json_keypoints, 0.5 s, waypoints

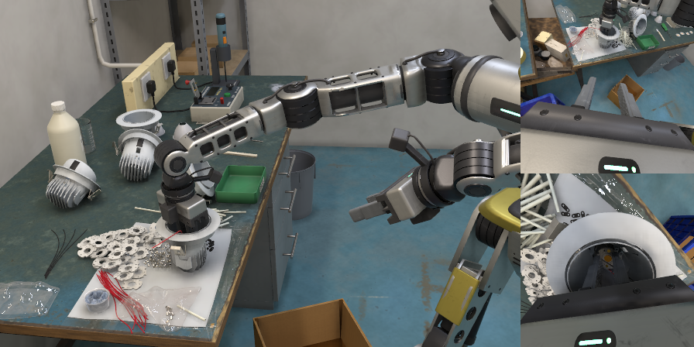R 548 -456 56, -7 -1 -100, -16 99 0, 19. L 424 -44 283, 20 -80 -57, -97 -25 0, 40. Camera 1018 570 796, -48 -74 -46, -82 57 -6
{"right": {"points": [557.0, -455.3, 175.6, 551.5, -475.5, 55.8, 545.3, -436.9, 56.0]}, "left": {"points": [399.8, 51.0, 352.0, 394.8, -51.9, 283.5, 453.4, -36.9, 283.3]}}

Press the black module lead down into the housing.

{"right": {"points": [558.4, -456.0, 170.3, 553.0, -476.2, 50.5, 546.7, -437.6, 50.7]}, "left": {"points": [399.7, 51.0, 352.3, 394.7, -51.9, 283.8, 453.2, -36.9, 283.6]}}
